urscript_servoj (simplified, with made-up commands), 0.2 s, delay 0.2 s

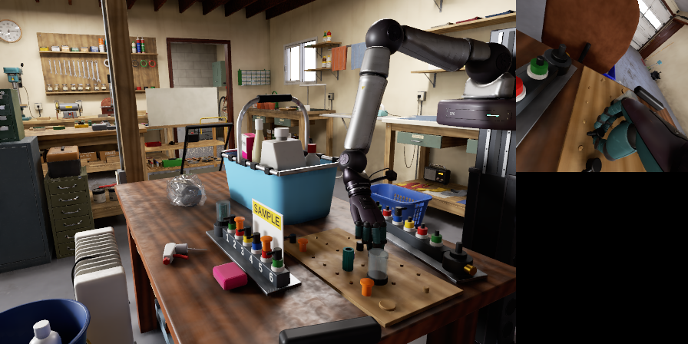R joints 15 79 9 83 -114 -31 35, 536 43 34, 0 0 -100, 34 94 0, 11, tips 15 33 124, 24 58 126, 6 60 125, -10 41 63, -21 39 57. Torso joints 845. Base. Camera 1165 652 435, -44 -87 -22, -89 45 -3
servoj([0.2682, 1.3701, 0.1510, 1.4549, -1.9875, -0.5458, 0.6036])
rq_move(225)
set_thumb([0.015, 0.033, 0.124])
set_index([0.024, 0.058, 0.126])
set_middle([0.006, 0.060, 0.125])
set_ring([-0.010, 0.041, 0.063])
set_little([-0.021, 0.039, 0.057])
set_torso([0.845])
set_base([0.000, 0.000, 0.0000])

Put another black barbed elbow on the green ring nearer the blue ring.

servoj([0.3259, 1.1935, 0.1665, 1.6351, -1.9847, -0.5362, 0.6069])
rq_move(255)
set_thumb([0.016, 0.043, 0.120])
set_index([0.022, 0.051, 0.124])
set_middle([0.006, 0.054, 0.123])
set_ring([-0.010, 0.040, 0.059])
set_little([-0.021, 0.039, 0.054])
set_torso([0.844])
